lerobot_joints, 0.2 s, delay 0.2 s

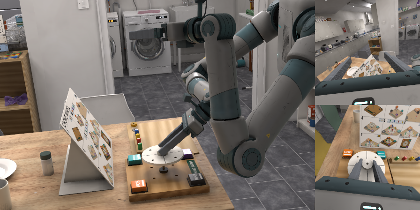R joints 56 3 -94 107 7 -102 -86, 565 117 118, 75 4 -66, 5 -100 0, 39. L joints 40 27 12 137 -109 87 0, 573 207 539, 70 -70 -14, -71 -70 -10, 128. Torso joints 754. Base. Camera 484 1402 738, 7 -94 -33, -100 -5 -6
{"right_j1.pos": 56.0, "right_j2.pos": 2.6, "right_j3.pos": -93.9, "right_j4.pos": 107.4, "right_j5.pos": 6.6, "right_j6.pos": -102.2, "right_j7.pos": -86.1, "right_grip.pos": 30, "left_j1.pos": 39.7, "left_j2.pos": 27.0, "left_j3.pos": 11.6, "left_j4.pos": 136.8, "left_j5.pos": -108.6, "left_j6.pos": 87.2, "left_j7.pos": -0.2, "left_grip.pos": 100, "t1.pos": 754.4, "forward.pos": 0.0, "left.pos": 0.0, "turn_left.pos": 0.0}

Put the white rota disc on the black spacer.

{"right_j1.pos": 55.7, "right_j2.pos": 2.4, "right_j3.pos": -94.1, "right_j4.pos": 107.1, "right_j5.pos": 6.3, "right_j6.pos": -101.8, "right_j7.pos": -86.0, "right_grip.pos": 1, "left_j1.pos": 39.7, "left_j2.pos": 27.0, "left_j3.pos": 11.6, "left_j4.pos": 136.8, "left_j5.pos": -108.5, "left_j6.pos": 87.1, "left_j7.pos": -0.3, "left_grip.pos": 100, "t1.pos": 754.5, "forward.pos": 0.2, "left.pos": -0.1, "turn_left.pos": 0.0}
